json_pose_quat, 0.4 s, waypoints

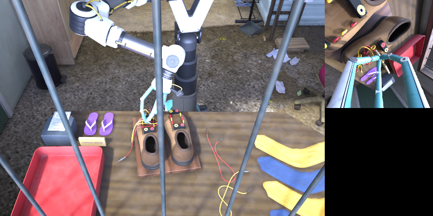R 501 -276 941, 29 -45 -85, 31 -79 52, 1, tips 0 -5 199, 8 5 199, -6 3 199. Base. Camera 1298 -305 1835, -69 8 -72, 14 99 -2
{"arm": {"position": [0.501, -0.276, 0.941], "rotation": [0.258, 0.942, 0.191, 0.101], "gripper": 0.001, "thumb": [0.000, -0.005, 0.199], "index": [0.008, 0.005, 0.199], "middle": [-0.006, 0.003, 0.199]}, "base": [0.000, 0.000, 0.000]}

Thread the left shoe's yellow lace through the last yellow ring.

{"arm": {"position": [0.500, -0.276, 0.936], "rotation": [0.237, 0.946, 0.192, 0.113], "gripper": 0.000, "thumb": [0.000, 0.000, 0.197], "index": [0.001, 0.000, 0.196], "middle": [0.000, 0.000, 0.196]}}
